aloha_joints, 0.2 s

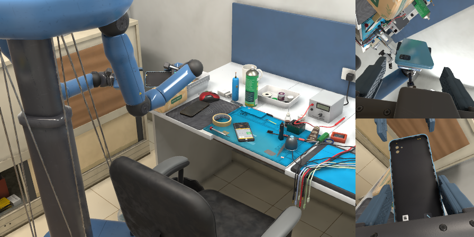R joints 37 5 102 62 -98 44, 507 -294 943, 54 69 -49, 64 5 77, 77. L joints -20 14 69 93 -65 33, 508 -157 932, 9 -100 0, 64 5 77, 94. Torso joints 686. Base. Camera -1325 -737 1774, 85 19 -49, 19 -98 -4
[-0.353, 0.248, 1.203, 1.624, -1.134, 0.568, 1.00, 0.646, 0.094, 1.780, 1.076, -1.705, 0.767, 0.82, 0.686, 0.000, 0.000, 0.000]

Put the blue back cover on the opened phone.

[-0.396, 0.291, 1.131, 1.658, -1.106, 0.525, 1.00, 0.647, 0.095, 1.779, 1.077, -1.705, 0.766, 0.80, 0.686, 0.000, 0.000, 0.000]
